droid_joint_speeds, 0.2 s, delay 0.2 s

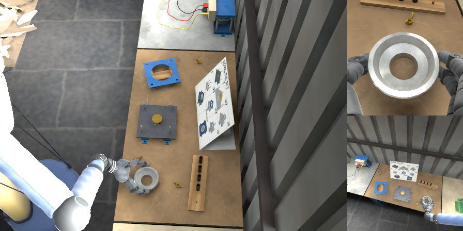R joints 76 63 -137 118 22 -69 -161, 641 -477 50, 69 -33 -64, -43 -90 1, 114, tips 0 -71 177, 15 66 178, -15 65 178. Torso joints 927. Base. Camera 500 -1226 1811, 20 50 -84, 93 -38 -1

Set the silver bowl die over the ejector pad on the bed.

[0.17, 0.11, 0.14, 0.22, -0.28, 0.07, -0.09, 0.35, 0.000, 0.000, 0.000, 0.000, 0.000, 0.000, 0.000, 0.000, 0.000, 0.000, 0.000, 0.000, 0.00]
